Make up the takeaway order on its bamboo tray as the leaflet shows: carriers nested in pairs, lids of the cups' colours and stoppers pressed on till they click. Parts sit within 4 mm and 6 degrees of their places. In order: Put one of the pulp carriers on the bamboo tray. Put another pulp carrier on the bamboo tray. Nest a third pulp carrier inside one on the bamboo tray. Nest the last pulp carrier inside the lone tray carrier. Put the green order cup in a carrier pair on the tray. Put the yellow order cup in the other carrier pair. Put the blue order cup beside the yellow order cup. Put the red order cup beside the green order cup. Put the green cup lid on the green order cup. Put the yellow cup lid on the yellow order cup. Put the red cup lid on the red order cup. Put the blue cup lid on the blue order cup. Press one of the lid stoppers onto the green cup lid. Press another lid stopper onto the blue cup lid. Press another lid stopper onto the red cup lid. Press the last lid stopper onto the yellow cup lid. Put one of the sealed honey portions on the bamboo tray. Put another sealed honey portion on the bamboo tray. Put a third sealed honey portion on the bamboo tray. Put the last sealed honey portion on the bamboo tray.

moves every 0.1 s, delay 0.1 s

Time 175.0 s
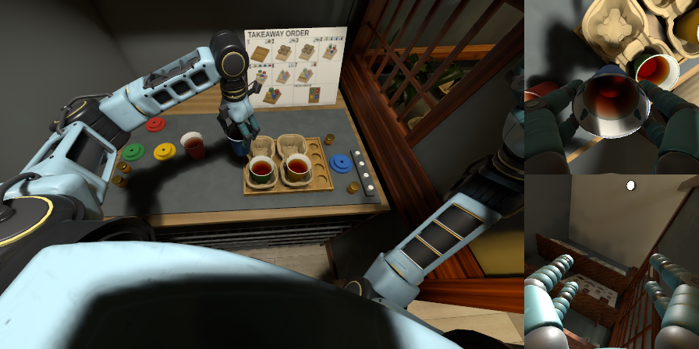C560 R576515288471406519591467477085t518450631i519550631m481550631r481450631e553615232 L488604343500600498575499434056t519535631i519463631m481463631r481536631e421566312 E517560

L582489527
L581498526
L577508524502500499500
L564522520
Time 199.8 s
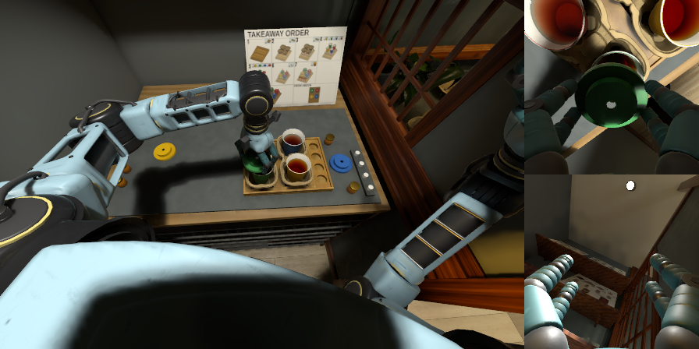C560 R576515288471406519591467477085t518450631i519550631m481550631r481450631e553615233 L496616325499600500576500435073t519544631i519455631m481455631r481544631e422572310 E517560

hold
hold
hold
hold
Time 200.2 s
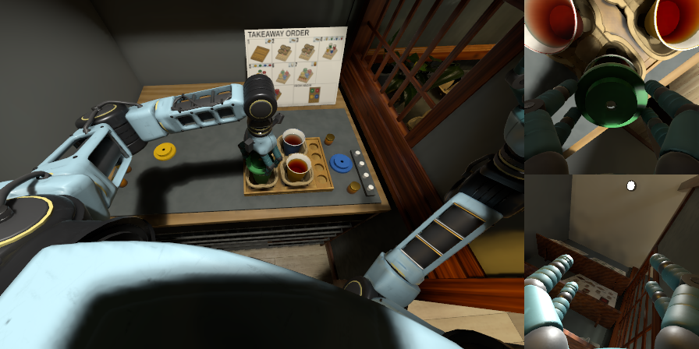C560 R576515288471406519591467477085t518450631i519550631m481550631r481450631e554615233 L497617325500600500576500435073t519544631i519455631m481455631r481544631e423572311 E517560

hold
L499500499
L498500499
hold
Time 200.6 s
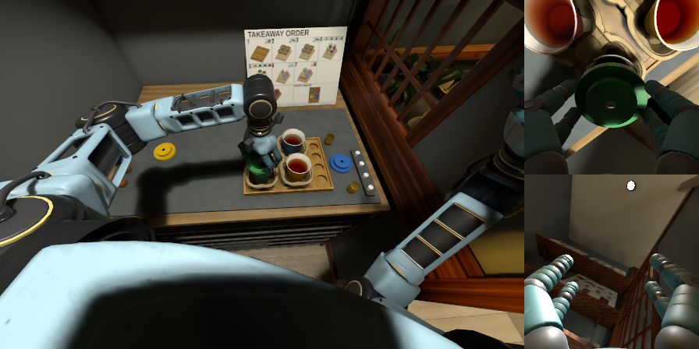C560 R576515288471406519591467477085t518450631i519550631m481550631r481450631e554615233 L497617325500600500576500435073t519544631i519455631m481455631r481544631e422572310 E517560

hold
hold
hold
L503507502t500488499i501518499m501518499r501484499
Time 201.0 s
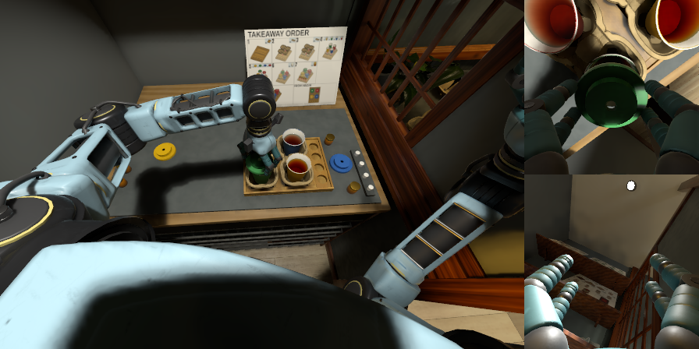C560 R576515288471406519591467477085t518450631i519550631m481550631r481450631e554615233 L496617325500600500576500435073t519544631i519455631m481455631r481544631e422572310 E517560

L505513504i501519499m501519499r501483499
L505517504i501519499m501519499r501483499
L503516503i501519499m501519499
L502514501i501519499m501519499
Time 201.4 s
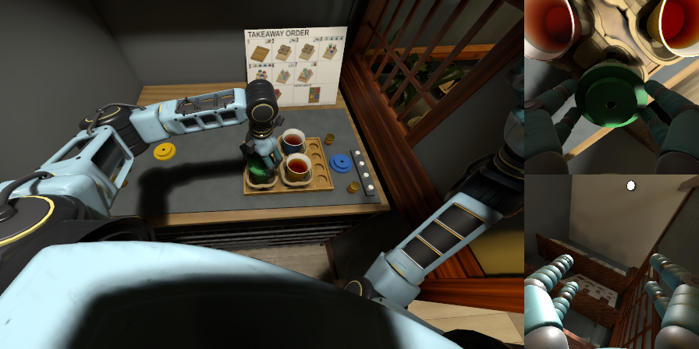C560 R576515288471406519591467477085t518450631i519550631m481550631r481450631e553615233 L498622326500600500576500435072t519543631i519455631m481455631r481544631e424574310 E517560

L501511500t499488500i501519499m501519499
L500510499
L500509499
L499510499
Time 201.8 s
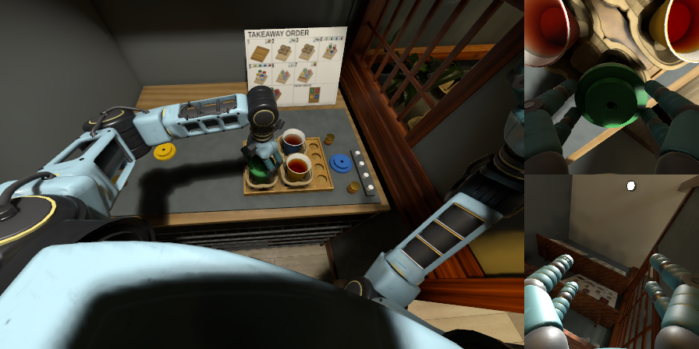C560 R576515288471406518591467477085t518450631i519550631m481550631r481450631e554615233 L498625327500600500576500435072t519544631i519455631m481455631r481544631e424575310 E517560

L499510499
hold
hold
hold
